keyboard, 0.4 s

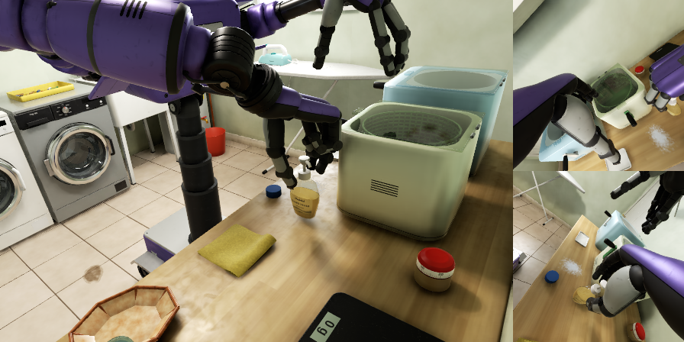R 83 387 717, 13 99 0, 76 -10 64, 58, tips 26 40 218, 42 124 220, 11 124 219, -17 70 116, -37 69 104. L 235 187 908, 0 100 0, -78 0 63, 168, tips 26 19 216, 37 -182 218, 7 -183 219, -22 -184 213, -49 -181 180. Camera 515, -3 47 88, 100 7 0

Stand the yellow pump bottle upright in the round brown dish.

R> d1 f41 w1
